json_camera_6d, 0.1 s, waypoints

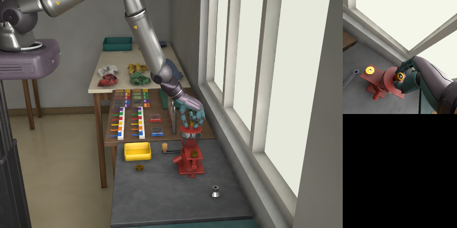R 76 39 1369, 0 92 39, 100 -4 9, 18, tips 15 28 124, 24 61 126, 6 62 125, -10 40 62, -21 39 56. Base. Camera 751, 0 -92 -38
{"arm": {"position": [0.076, 0.039, 1.369], "rotation": [-0.099, -0.383, 0.918, 0.995, -0.041, 0.090], "gripper": 0.018, "thumb": [0.015, 0.028, 0.124], "index": [0.024, 0.061, 0.126], "middle": [0.006, 0.062, 0.125], "ring": [-0.010, 0.040, 0.062], "little": [-0.021, 0.039, 0.056]}, "base": [0.000, 0.000, 0.000]}

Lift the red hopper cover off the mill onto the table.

{"arm": {"position": [0.076, -0.006, 1.350], "rotation": [-0.099, -0.383, 0.918, 0.995, -0.039, 0.091], "gripper": 0.003, "thumb": [0.016, 0.042, 0.120], "index": [0.023, 0.052, 0.123], "middle": [0.006, 0.056, 0.123], "ring": [-0.010, 0.040, 0.060], "little": [-0.021, 0.040, 0.054]}, "base": [0.000, 0.000, 0.001]}
